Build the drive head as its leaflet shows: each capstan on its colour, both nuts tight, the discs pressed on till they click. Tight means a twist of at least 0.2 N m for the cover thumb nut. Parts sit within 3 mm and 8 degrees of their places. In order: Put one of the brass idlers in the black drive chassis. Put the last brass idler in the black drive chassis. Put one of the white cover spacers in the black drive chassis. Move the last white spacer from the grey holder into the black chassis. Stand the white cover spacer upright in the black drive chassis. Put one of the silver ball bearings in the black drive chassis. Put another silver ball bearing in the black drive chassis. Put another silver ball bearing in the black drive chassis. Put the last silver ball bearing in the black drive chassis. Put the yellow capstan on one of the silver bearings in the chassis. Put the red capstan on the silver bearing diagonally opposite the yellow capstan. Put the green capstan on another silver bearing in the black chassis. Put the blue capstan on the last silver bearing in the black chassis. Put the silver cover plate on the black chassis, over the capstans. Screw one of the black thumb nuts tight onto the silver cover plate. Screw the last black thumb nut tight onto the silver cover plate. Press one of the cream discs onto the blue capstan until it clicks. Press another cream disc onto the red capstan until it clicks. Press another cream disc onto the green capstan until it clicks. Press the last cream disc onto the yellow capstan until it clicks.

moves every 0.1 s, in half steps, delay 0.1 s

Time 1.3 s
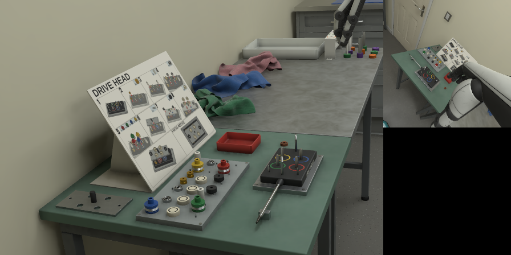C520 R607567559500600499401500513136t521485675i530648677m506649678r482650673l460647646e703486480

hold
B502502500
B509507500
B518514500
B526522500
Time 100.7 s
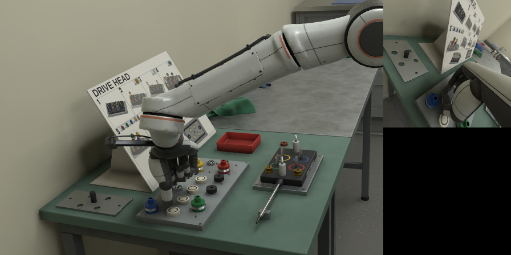C520 R473645520500600500501500600003t524547655i526582657m509561598r486557587l470557579e573544465

R536460508500492500500m500500496r499501496l500501497
R556458514500488500500
R578454522500484500500m500501496r500501497l500501497
R591454525500482500500
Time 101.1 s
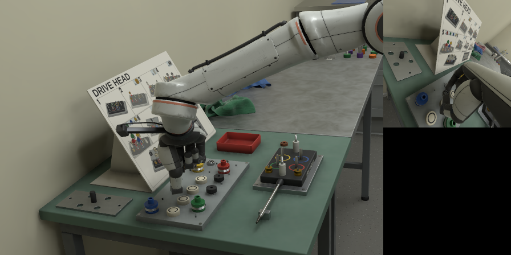C520 R480637522500600500495500600003t524548655i526583657m509561593r486558583l470558575e582539464

R599460525500480500500
R599466525499480498500m500502498r500502498l500501499
R599474525501480497500
R599484525501480497500
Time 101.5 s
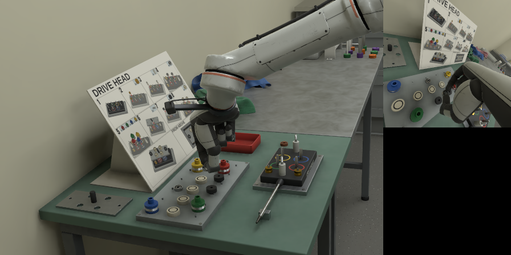C520 R501629528500600500480500598003t524548655i526582657m509563590r486559581l469559573e604531461

R599494525499480498500
R599496525500480500500
R599498525502480499500
R598498524502480499500
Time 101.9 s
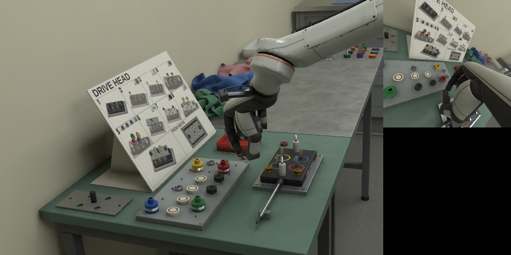C520 R522627533500600500464500593004t524548655i526582657m509564589r486560580l469560573e623529453

R595500523499480498500
R591500525499482498500
R580504523501484497500
R565512516501486497500
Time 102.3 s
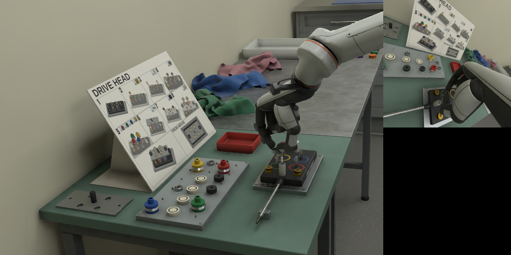C520 R543627539499600500450500587004t524548655i526582657m509564589r486560580l469560573e632530442

R542518511502490499500
R525520506
R510514501501498497500
R503508501
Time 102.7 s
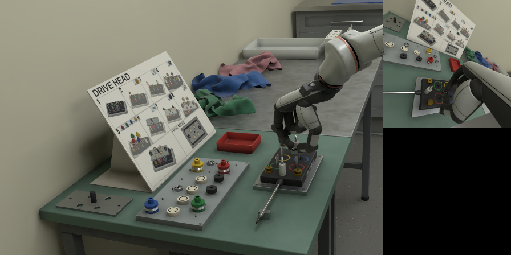C520 R553630542499600500443499583004t524548655i526583657m509564589r486560580l469560573e633531438

hold
hold
hold
hold
hold
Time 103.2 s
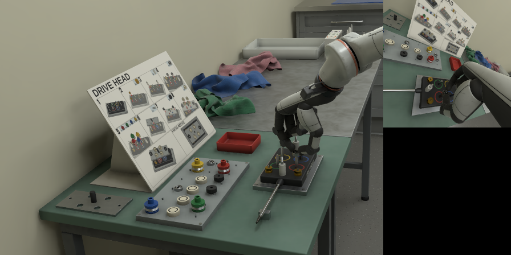C520 R554631542500600501443500582004t524548655i526583657m509564589r486560580l469560573e632531438

hold
hold
hold
R497500499
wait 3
R500500500498500501500
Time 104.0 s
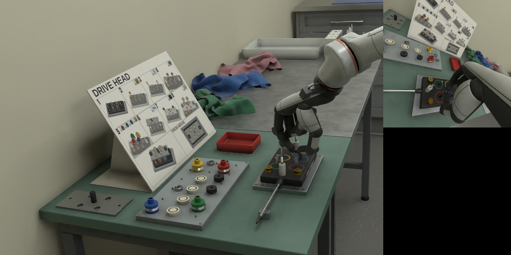C520 R553632542500600501443500582004t524548655i526583657m509564589r486560580l469560573e632531438

hold
hold
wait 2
R502500499501500502500
R503500501502500503500
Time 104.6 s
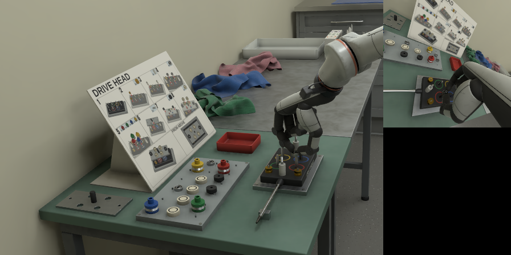C520 R553632542500600500443500582004t524548655i526583657m509564589r486560580l469560573e632531439

R503504501503500505500
R503508501
R502512499
R500512500
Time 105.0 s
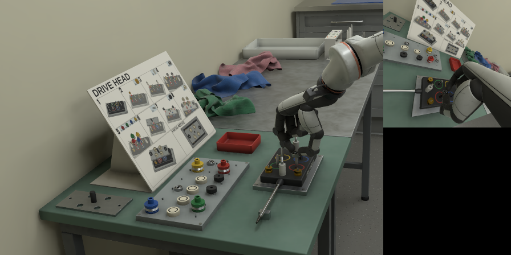C520 R553633542497600502443497582004t524548655i526583657m509564589r486560580l469560573e632531438

R500510500
R500510500
R500510500
R500512500
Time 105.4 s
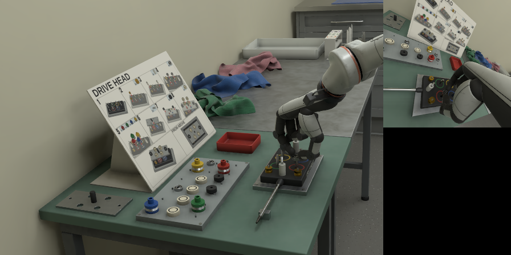C520 R553635542497600501443497582004t524548655i526583657m509564589r486560580l469560573e632531438

R500510500
R500510500
R500510500
R500512500
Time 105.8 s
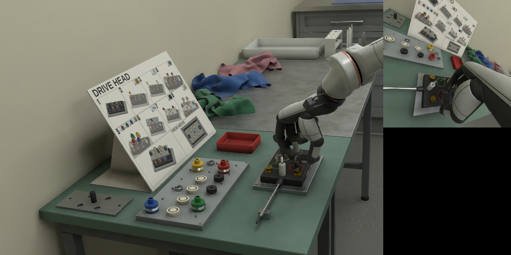C520 R553638542497600501443497582004t524548655i526583657m509564589r486560580l469560573e631531440

R500512500
R500510500
R500508500
hold
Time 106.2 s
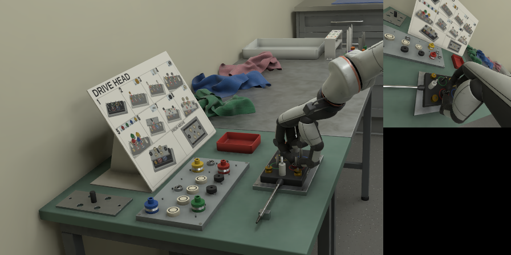C520 R553640542498600501443497582004t524548655i526583657m509564589r486560580l469560573e630530441

hold
R500500500t501505498i501495497
Rt500499500i500499500
R500498500i500501500
R499496498t500498500i500502500
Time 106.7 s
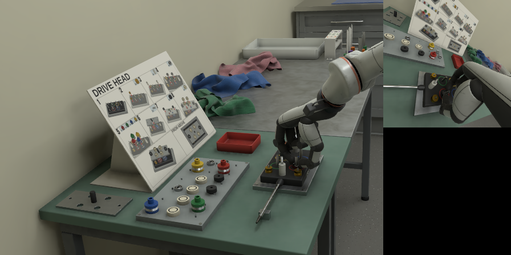C520 R553640542497600501443497582005t524547655i526582657m509564589r486560580l469560573e630530441

R500488500t500497500i500503500
R500476500t500493500i499509500m500498507r500500504l501497504
R492462505t500495500m500497510r500498505l500498504
R479454511500498500500m500498511r500498510l500499506
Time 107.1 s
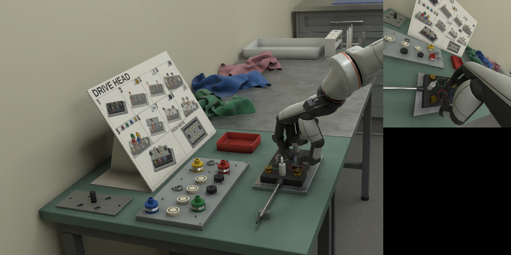C520 R553637542497600502443497582012t524542655i526589657m509562593r486560582l469558575e631531440

R459460521i499502499m500500509l500499503
R439468531499496498500m500501506r500499506l500500502
R426484540m499501504l501498505
R414494544499494498500r500500503
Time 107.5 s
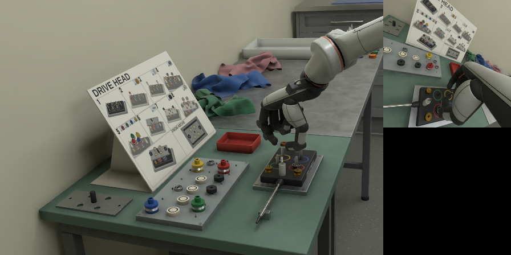C520 R543629548498600501441498581016t524540655i524593656m509562604r486557591l469557579e628530445

R413504545m500500501
R411508547500494500500l501500502
R414516544
R418520542501496502500
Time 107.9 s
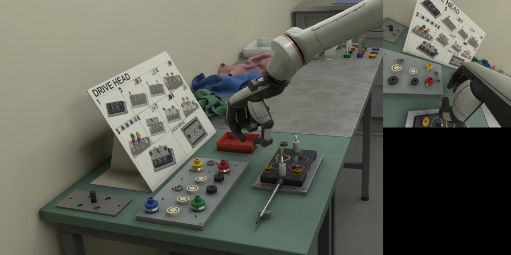C520 R524630557501600499438501579016t524540655i524593656m509562605r486558593l470555584e615530461

R434522534502496503500
R452522525502496503500
R475518513
R490510504
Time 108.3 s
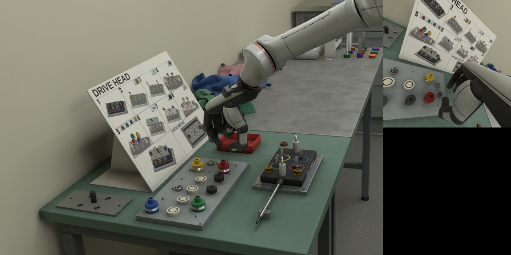C520 R511635564501600499436502577016t524540655i524593656m509562605r486558593l470556584e603533473

R500504500
hold
hold
R502498499
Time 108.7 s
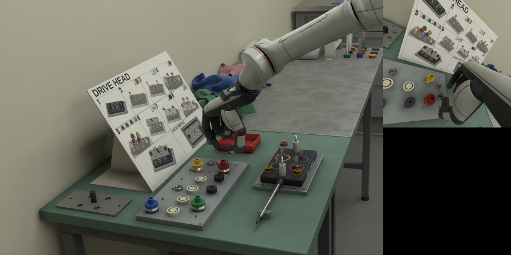C520 R510636565500600500436500577016t524540655i524593656m509562605r486558593l470556584e602534474

hold
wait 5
R503510498
R503524498
R502534499
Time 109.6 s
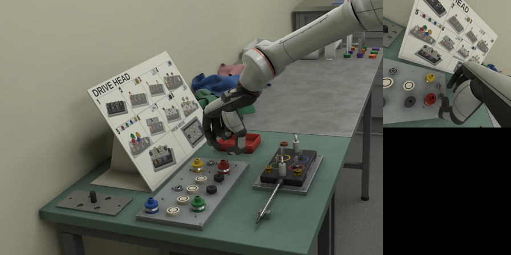C520 R510638565500600500436500577016t524540655i524593656m509562605r486558593l470556584e602534474

R500534500
R502526499
R501516497
hold
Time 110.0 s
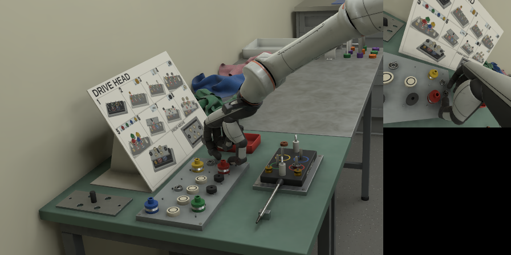C520 R510645565500600499436500577016t524540655i524593656m509562605r486558593l470556584e600535476

hold
hold
R502498499t500505499i500495500
hold
hold
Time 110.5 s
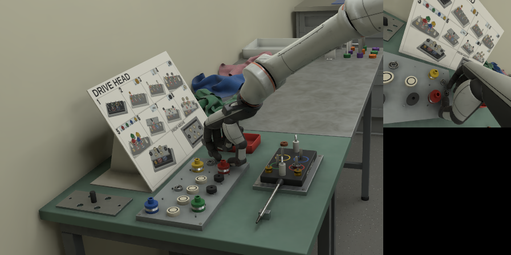C520 R510645565500600500436500577012t524543655i525590656m509562605r486558593l470556584e600535476

Rt500502500i500495500
hold
Rt500502500i501495500
Rt500503500i501495500
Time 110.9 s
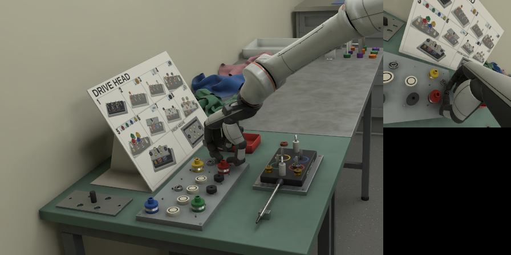C520 R510645565500600500436500577006t524546654i525585657m509562605r486558593l470556584e600535476

Rt500503500i501495500
Rt500499500i500499500
Rt500502498i500497498m500500499r500500499l500500499
Rt501506497i501494496m500500496r500500496l500500496
Rt501509496i501492495m500500495l501500496
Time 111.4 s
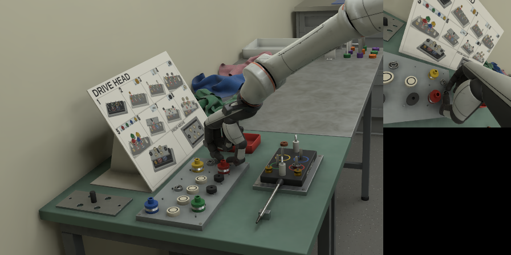C520 R510645565500600500436500577004t524546655i526582657m509562604r486558593l470556584e600535476

R502496499i501492496m500500495r499500496l501501496
R502492499t501510496i502491496m500500495r499500496l501501496
R505484497t501508497i501494497m500500496r500500496
R514476491t501505498i501496498m500500496r500501496l500501497
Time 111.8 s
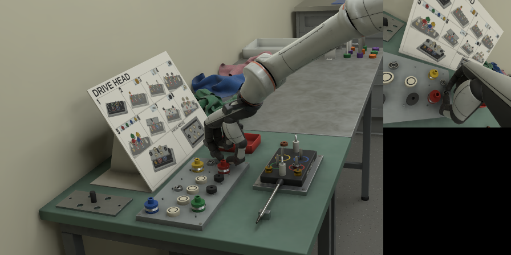C520 R510644565500600500436500577004t524547655i526582657m509562597r486557587l470557578e600535476

R532470483m500500496r500501496l500501497
R550464474m500500496r500501496l500501497
R565464464m500501496l500501497
R578466455t500506498i501494498m500501497r500501497l500501498
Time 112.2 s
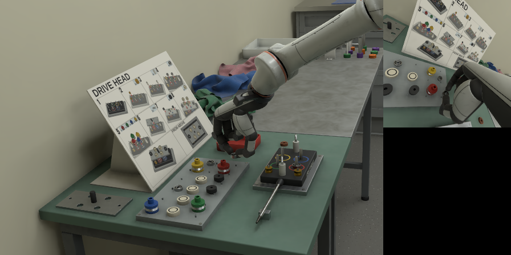C520 R518637560499600500436499577004t525547655i526582657m509562592r486558582l470558574e606532470

R583470452499500498500t500507497i501493497m500502498r499502498
R582474453t500508497l500501499
R572482460t501509496i501492496m500501499r499502499
R556492469t501510496i502491495
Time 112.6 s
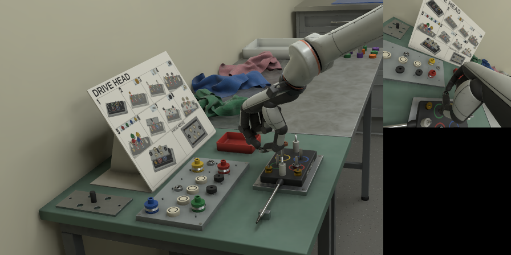C520 R535631550499600501436498577005t524547655i526582657m509564590r486560580l469559573e620529455

R537500479r500501499
R519502488
R507502496
Rt501507497i501493497
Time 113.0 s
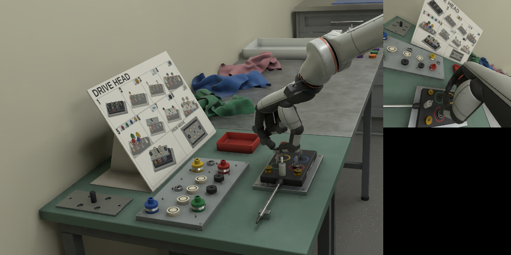C520 R542631547499600500436499577005t524547655i526582657m509564589r486561580l469560572e626529448

Rt500505498i500496498
hold
Rm500499501
Rt501505498r500500501
